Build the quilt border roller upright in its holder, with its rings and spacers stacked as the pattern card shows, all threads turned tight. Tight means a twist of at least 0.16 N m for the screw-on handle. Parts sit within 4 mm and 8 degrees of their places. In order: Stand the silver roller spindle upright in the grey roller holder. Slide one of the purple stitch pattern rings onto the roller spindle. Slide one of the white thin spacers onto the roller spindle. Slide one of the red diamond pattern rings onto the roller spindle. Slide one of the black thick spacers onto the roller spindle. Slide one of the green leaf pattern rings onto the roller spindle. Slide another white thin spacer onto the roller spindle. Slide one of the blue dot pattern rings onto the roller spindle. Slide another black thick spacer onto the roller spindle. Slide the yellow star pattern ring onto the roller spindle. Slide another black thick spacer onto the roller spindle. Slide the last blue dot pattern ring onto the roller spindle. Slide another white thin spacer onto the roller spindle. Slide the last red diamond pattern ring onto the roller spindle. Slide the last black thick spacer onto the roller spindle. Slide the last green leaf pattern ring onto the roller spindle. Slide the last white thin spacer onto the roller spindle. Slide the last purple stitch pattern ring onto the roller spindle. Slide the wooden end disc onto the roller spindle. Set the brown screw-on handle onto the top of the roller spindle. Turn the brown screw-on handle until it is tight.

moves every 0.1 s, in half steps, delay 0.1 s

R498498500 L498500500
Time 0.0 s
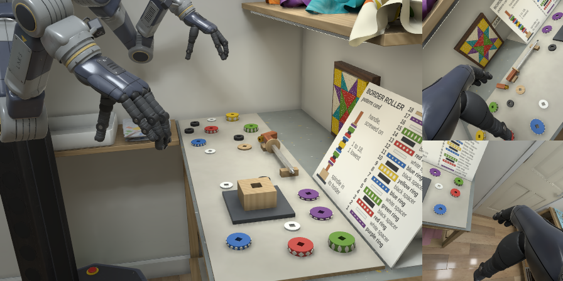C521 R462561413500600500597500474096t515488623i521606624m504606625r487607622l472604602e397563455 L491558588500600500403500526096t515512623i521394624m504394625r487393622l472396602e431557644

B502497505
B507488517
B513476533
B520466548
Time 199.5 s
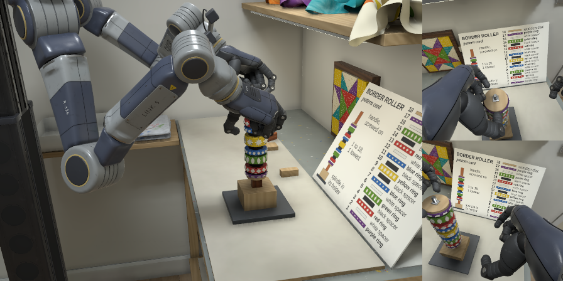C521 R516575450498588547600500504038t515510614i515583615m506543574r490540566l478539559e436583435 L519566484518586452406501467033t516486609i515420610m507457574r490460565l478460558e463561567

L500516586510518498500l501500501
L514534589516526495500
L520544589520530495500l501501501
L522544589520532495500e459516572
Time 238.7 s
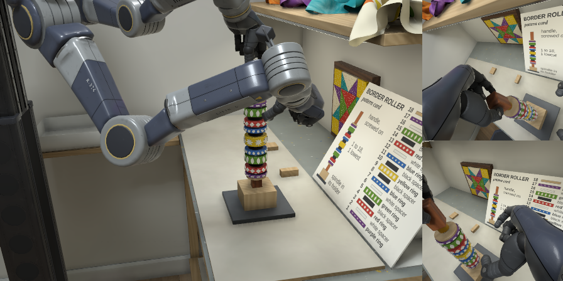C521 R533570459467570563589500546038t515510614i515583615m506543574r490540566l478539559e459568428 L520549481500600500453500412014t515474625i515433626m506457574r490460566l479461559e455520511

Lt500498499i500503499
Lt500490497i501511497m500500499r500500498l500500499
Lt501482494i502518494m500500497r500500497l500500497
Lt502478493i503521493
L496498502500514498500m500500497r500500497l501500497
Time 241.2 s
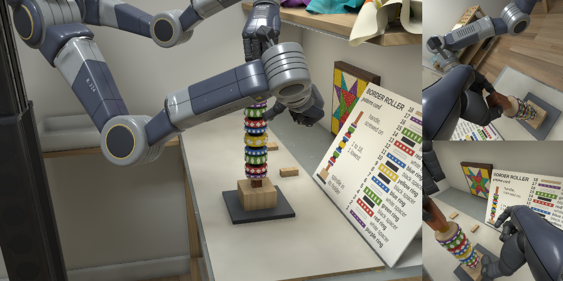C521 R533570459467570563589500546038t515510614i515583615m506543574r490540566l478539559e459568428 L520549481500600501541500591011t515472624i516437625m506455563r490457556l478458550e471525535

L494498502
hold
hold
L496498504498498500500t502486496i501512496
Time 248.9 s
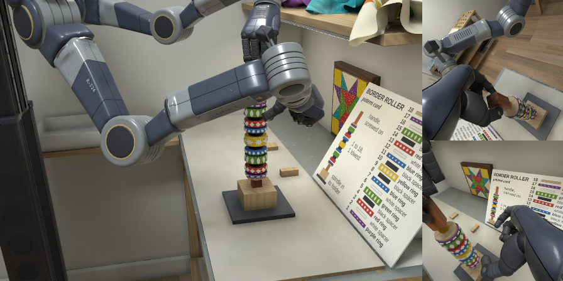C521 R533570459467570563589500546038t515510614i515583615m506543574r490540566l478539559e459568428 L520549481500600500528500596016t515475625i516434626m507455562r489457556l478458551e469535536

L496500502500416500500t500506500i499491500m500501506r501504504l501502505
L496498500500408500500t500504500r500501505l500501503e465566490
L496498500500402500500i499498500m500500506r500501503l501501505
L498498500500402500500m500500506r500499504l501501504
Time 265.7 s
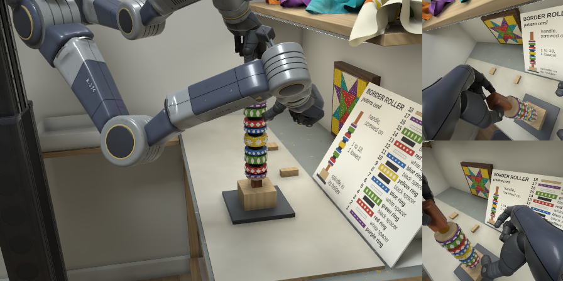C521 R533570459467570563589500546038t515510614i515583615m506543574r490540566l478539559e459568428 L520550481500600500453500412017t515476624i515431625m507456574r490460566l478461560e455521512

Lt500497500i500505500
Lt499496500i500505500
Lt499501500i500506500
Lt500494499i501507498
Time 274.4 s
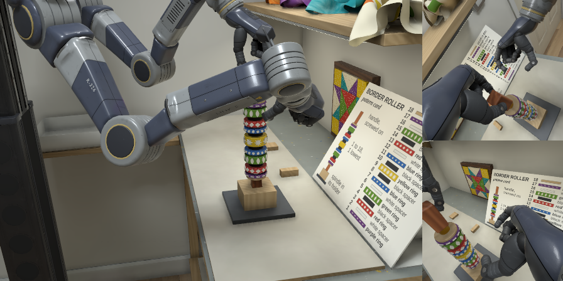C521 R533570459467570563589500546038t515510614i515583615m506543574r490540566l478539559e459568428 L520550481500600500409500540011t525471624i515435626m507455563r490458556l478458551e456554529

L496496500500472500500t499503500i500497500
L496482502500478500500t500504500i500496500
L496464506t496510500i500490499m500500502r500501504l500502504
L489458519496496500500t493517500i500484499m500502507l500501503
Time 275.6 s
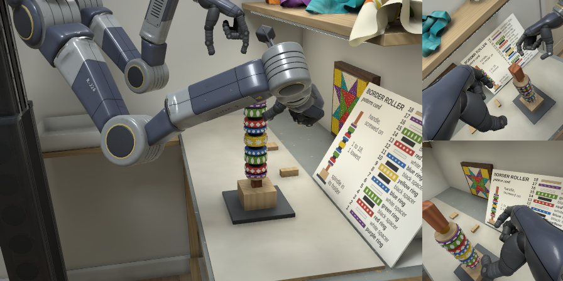C521 R533570459467570563589500546038t515510614i515583615m506543574r490540566l478539559e459568428 L505540503498599484401501516040t515491625i515416625m507456574r490460565l478460558e448559524

L474502533496496502500e458490452
L487500519500498502500l501500501e483492479
hold
hold
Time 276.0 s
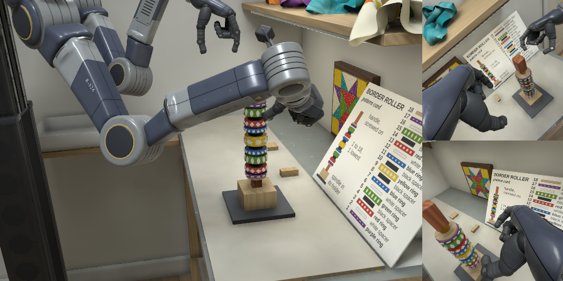C521 R533570459467570563589500546038t515510614i515583615m506543574r490540566l478539559e459568428 L502540507497598483401500514040t515491625i515416625m507456574r490460566l479460559e443557518

L498500500500500500500
hold
hold
hold
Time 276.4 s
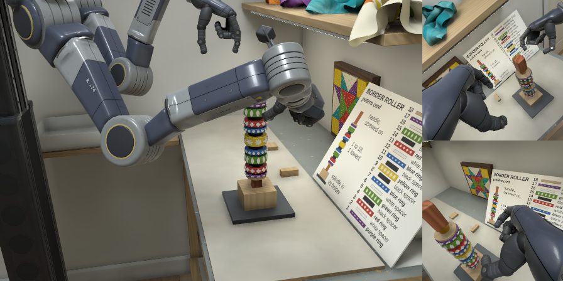C521 R533570459467570563589500546038t515510614i515583615m506543574r490540566l478539559e459568428 L502540507497598483401500514040t515491625i515416625m507456574r490460566l479460559e443558518

hold
hold
hold
hold
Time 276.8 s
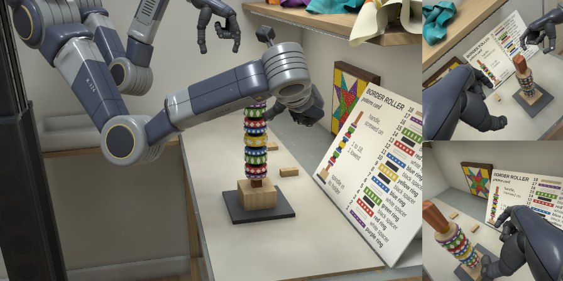C521 R533570459467570563589500546038t515510614i515583615m506543574r490540566l478539559e459568428 L502540507497598483401500514040t515491625i515416625m507456574r490460566l479460559e443558518

hold
hold
hold
hold
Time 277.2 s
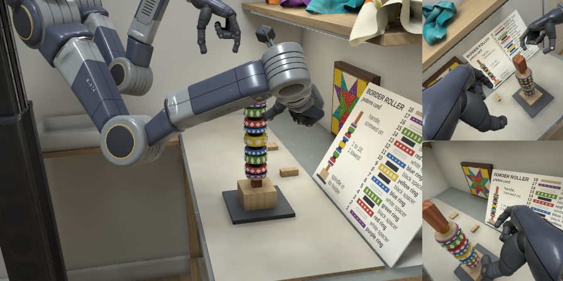C521 R533570459467570563589500546038t515510614i515583615m506543574r490540566l478539559e459568428 L502540507497598483401500514040t515491625i515416625m507456574r490460566l479460559e443558518

done
